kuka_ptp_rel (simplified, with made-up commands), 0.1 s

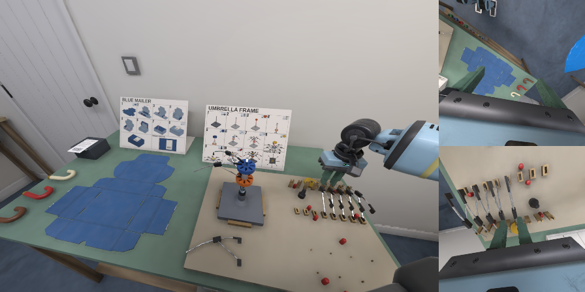R joints 119 78 -99 99 -91 85 -136, 455 -487 934, 1 -1 -100, 37 93 -1, 22. L joints 24 129 22 87 131 -109 12, 370 467 1291, 0 0 -100, 0 100 0, 110. Torso joints 429. Base. Head -12 36. Camera 187 -18 1355, 79 -17 -59, -21 -98 0

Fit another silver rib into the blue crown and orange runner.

R: PTP_REL {A1 -0.77, A2 -0.14, A3 -0.22, A4 0.12, A5 0.02, A6 -0.85, A7 0.02}
L: PTP_REL {A1 -0.05, A2 0.02, A3 0.01, A4 -0.04, A5 0.00, A6 0.02, A7 -0.02}
